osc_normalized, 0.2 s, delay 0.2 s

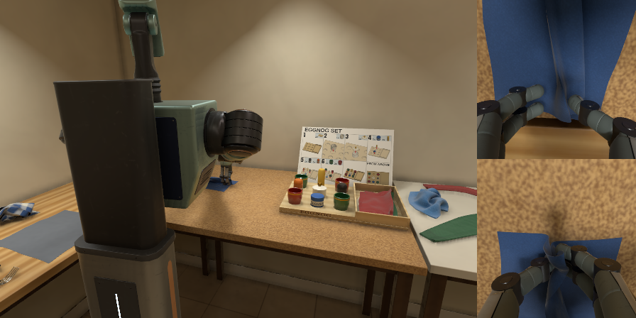R 652 -25 20, -2 3 -100, -99 14 3, 0, tips 0 -6 146, 12 7 148, -12 9 148. L 681 157 27, 3 -1 -100, -99 14 -3, 28, tips 0 22 144, 12 -23 146, -12 -22 146. Base. Camera -596 -389 510, 93 23 -28, 23 -97 -2

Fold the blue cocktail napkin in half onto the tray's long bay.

[0.000, 0.000, 0.000, 0.000, 0.000, 0.000, 0.99, 0.000, 0.000, 0.000, 0.000, 0.000, 0.000, 0.000, 0.000, 0.000, -0.029, 0.000, -0.001, -0.008, 0.013, 0.000, 0.59, 0.000, -0.001, 0.003, 0.000, -0.006, 0.000, 0.000, 0.000, 0.000, 0.000, 0.000, 0.000]
